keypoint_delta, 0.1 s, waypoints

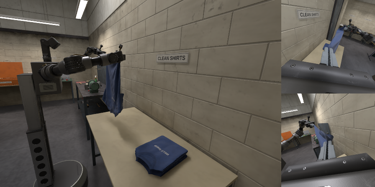R -197 -36 1192, -15 -1 99, 99 0 15, 3. L -418 -73 1591, 73 26 -63, -65 0 -76, 3. Base. Camera 722, 0 24 97, 100 -2 0

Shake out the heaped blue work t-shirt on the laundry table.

R504502501504501501495501499 L502501501498500498504500505 B500500500
